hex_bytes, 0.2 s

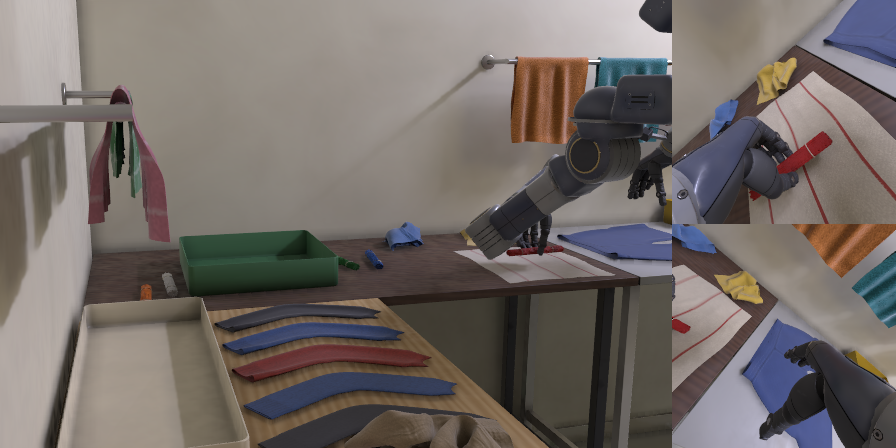R 795 295 1886, 0 100 0, -26 0 97, 96, tips 15 -12 123, 21 106 124, 4 106 125, -13 107 122, -28 104 102. L 509 420 1862, -1 100 0, 26 0 -97, 20, tips 15 -22 125, 21 -57 126, 4 -56 125, -12 -55 121, -27 -52 110. Base. Camera 468, 0 19 98, 100 0 0

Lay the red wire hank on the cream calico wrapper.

8008008008008008000008008008008008008008008008008008008008008008008687E9856800800800F1D800800800800800800800800800800800800800800800800800800
